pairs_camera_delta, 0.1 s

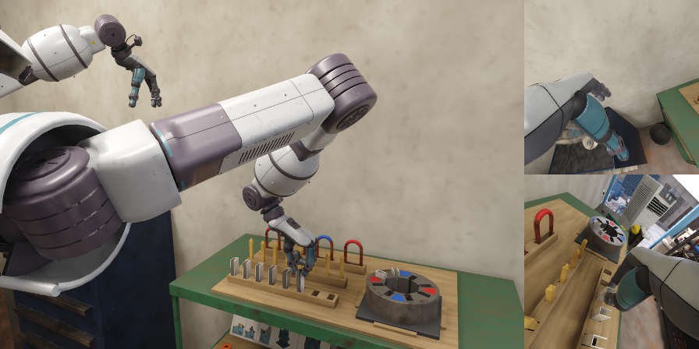R 111 279 1022, 3 98 21, 83 9 -55, 2, tips 21 41 153, 24 72 155, 9 54 91. L -413 -256 1240, 3 98 20, -30 20 -93, 119, tips 21 14 152, 30 -130 154, 6 -130 154. Base. Camera 582, -3 -98 -20

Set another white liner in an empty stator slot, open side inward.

R: position x=+11 y=-31 z=-9 rotation rx=+0.5 ry=+0.9 rz=+0.5 grip=-1 thumb thumb_x=+1 thumb_y=+8 thumb_z=-3 index index_x=+1 index_y=-9 index_z=-3 middle middle_x=+0 middle_y=+0 middle_z=-4 | L: position x=+0 y=-1 z=-1 rotation rx=+0.1 ry=+0.0 rz=+0.0 | base forward=+0 left=+0 turn_left=+0.0
